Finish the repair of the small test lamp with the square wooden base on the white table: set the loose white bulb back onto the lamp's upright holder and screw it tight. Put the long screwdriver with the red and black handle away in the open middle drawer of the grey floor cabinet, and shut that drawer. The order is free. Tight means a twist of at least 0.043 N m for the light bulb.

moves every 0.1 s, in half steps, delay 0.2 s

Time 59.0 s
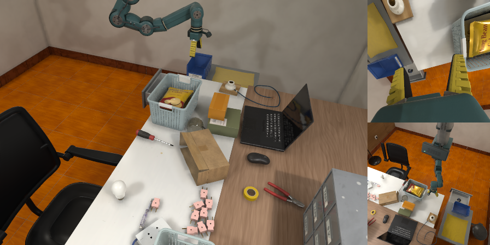C541 R529686617505600502465504406092e457654627

hold
R501502492496502495500
R504508478492504489500
R503514463488508484500
R503516453485510479500
R505516449483512473500
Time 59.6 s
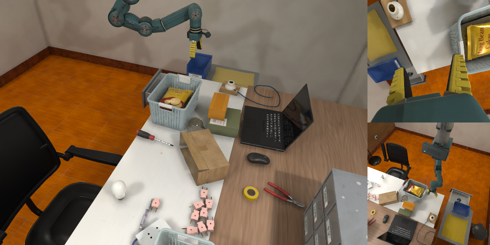C541 R530687614510599498463502407092e456655627

R506518446483512473500
R506518446483512473500
R507516448482512471500
R506516446483512470500
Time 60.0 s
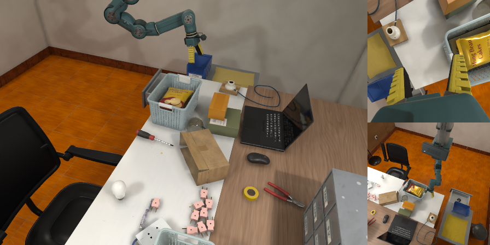C541 R531690602528595485455499411092e447659627

R506516446484510472500
R505516452486508473500
R504514458487508475500
R502510466490508480500
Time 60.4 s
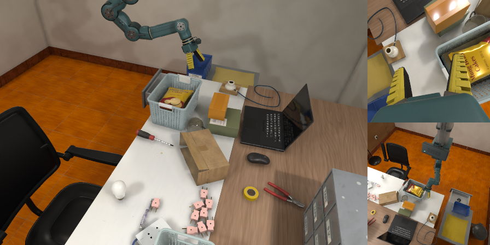C541 R532694591544585471448499415092e438663627

R503506480493504488500
R501502492
hold
R500500500499500498500
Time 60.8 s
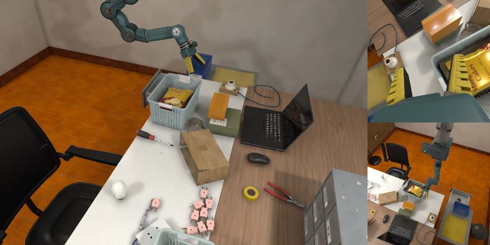C541 R533696585553577465444500417092e433665627

hold
R500502500
B500498497
B500491490
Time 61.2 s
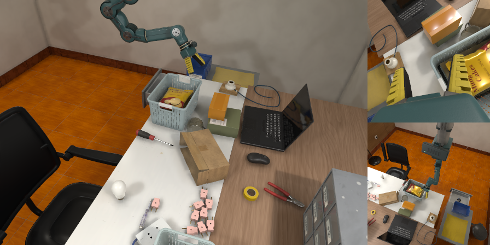C541 R533696585554576464444500417092e432665627

B500482479
B500473469
B500465459
B501457450
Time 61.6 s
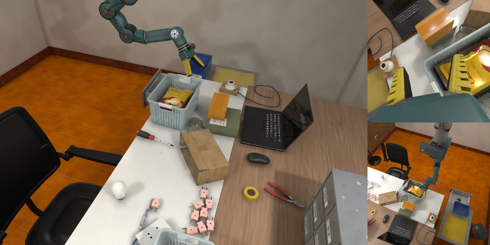C541 R530696576552576462441500419092e431665624

B503450443
B506444437
B510439431
B514435427
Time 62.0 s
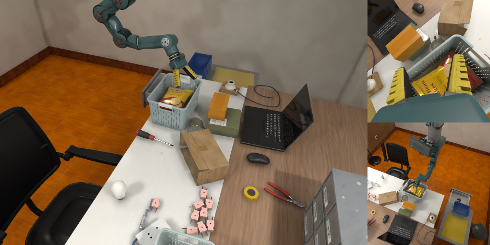C541 R515696543545576454429500430092e426665608

B517434425
B521435424
B525437424
B527440426
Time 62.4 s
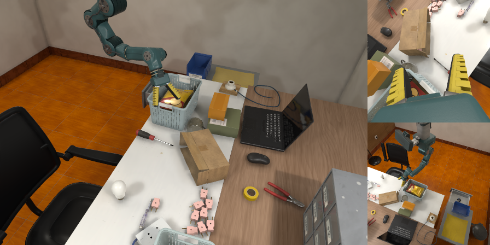C541 R492696498534576445415500447092e418665582

B529445430
B530452435
B529458441
B526465448
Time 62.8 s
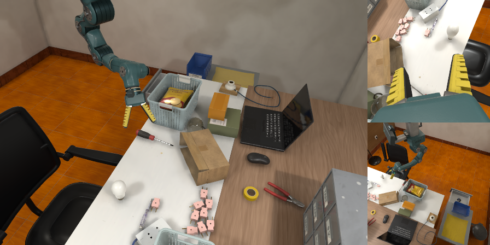C541 R465696458522576439406500467092e411665556

B523472457
B519479466
B514486476
B508492486
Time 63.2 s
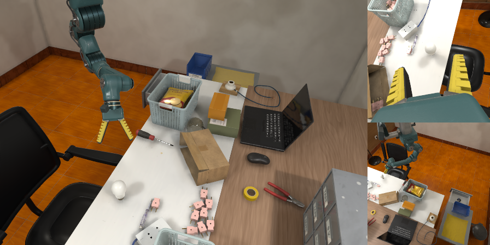C541 R446696434512576437402500481092e406665538

hold
hold
hold
hold
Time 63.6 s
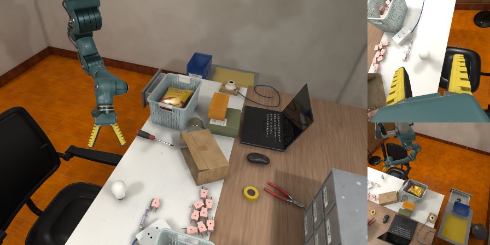C541 R441696429510576436401500485092e405665532

hold
R506508488511500502500
R511518477521500502500
R520522466528500504500
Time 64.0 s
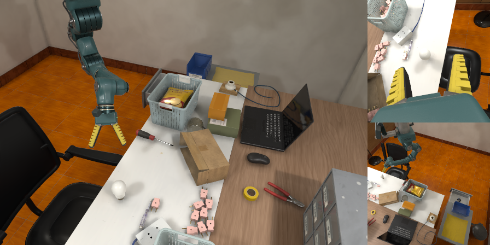C541 R442696429510577437401500485092e405665532

R520528466534500505500
R522528462536500506500
R520528463536500506500
R522528462536500506500
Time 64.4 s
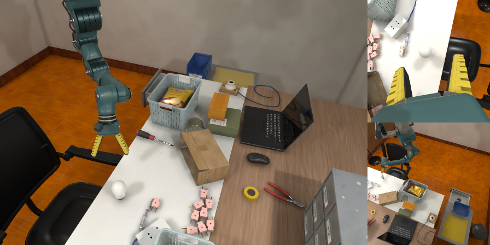C541 R446702422507589456401500485092e414664519

R522526462536500506500
R520526463536500506500
R519528464534502505500
R516536471525502504500
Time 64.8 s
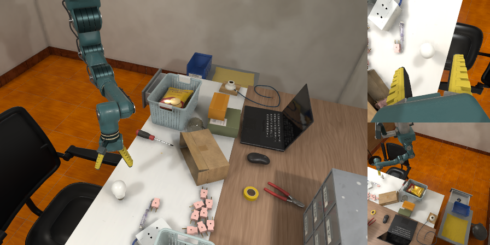C541 R450709414503598483401500485092e425658498

R511542482516500501500
R504546492
R502540496500500500500
R502524499
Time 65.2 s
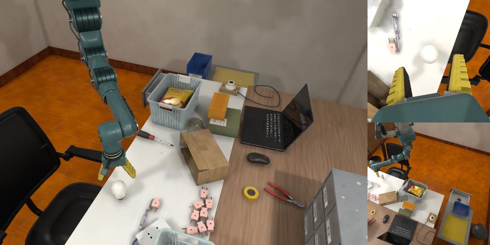C541 R453717409500600500401500485092e433651481

hold
hold
R500500500
hold
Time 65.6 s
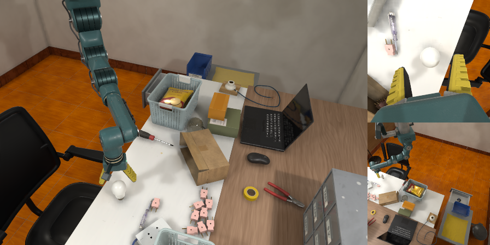C541 R453722408500600500401500485092e433652480

hold
R497524500500500500488
R494548502
R495552504
R498544501
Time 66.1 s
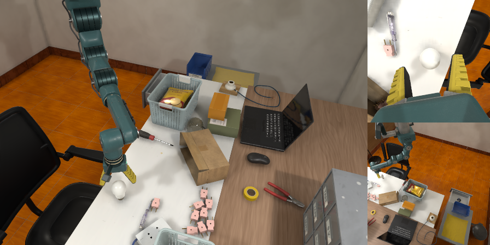C541 R453725408500600500401500485086e433653479

R500538500
R500530500
R500518500
hold
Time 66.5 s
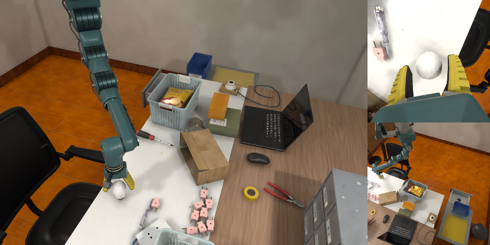C541 R452735409500600500401500485080e434655478

hold
R500500500500500500468
hold
hold
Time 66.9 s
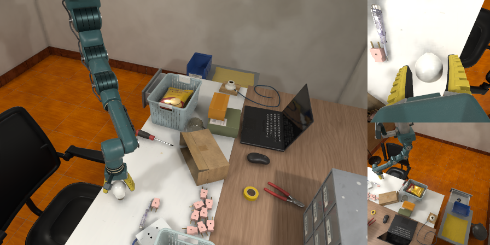C541 R452736409500600500401500485080e434655478

hold
hold
hold
hold
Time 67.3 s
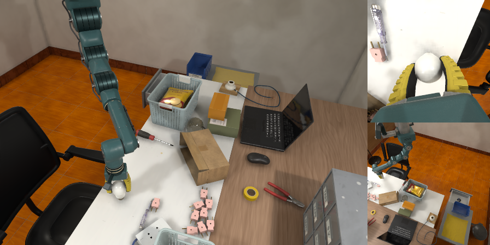C541 R452736409500600500401500485054e434655478

hold
R500466500
R500432500
R498408501
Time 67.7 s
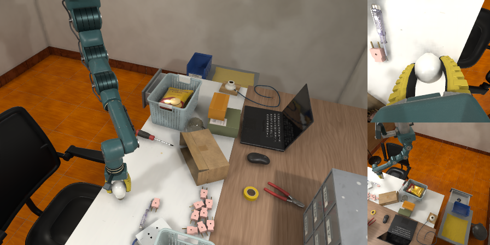C541 R452736409500600500401500485053e434655478

R498398507500500500500
R495390511490500500500
R493392518480498497500
R492394523478498496500
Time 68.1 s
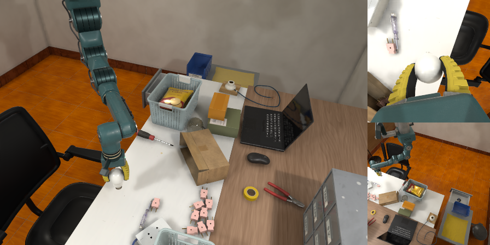C541 R452715409501600497401500485053e432653482

R490394524478500496500
R491392521478500496500
R490392524476498495500
R491392521475498496500
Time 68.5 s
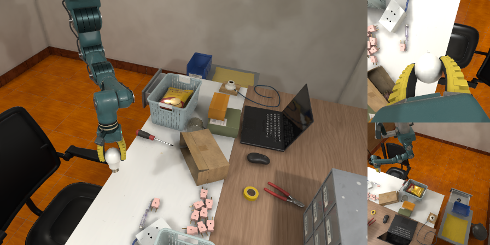C541 R450692414504598480401500484053e427653494

R490392524476500498500
R492392523476500498500
R490392524475500496500
R490392524476498495500
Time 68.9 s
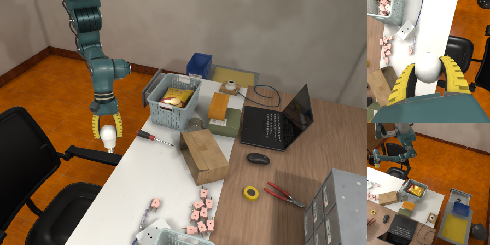C541 R448668419507592462401500483053e424652502

R491394521476498495500
R491404519478500496500
R493420518482500499500
R495446511489500498500
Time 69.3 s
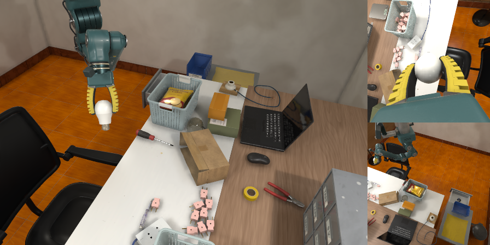C541 R446645424510583445402501482053e423649507

R499472506494500499500
R500490503
Re525530470
Re524532468
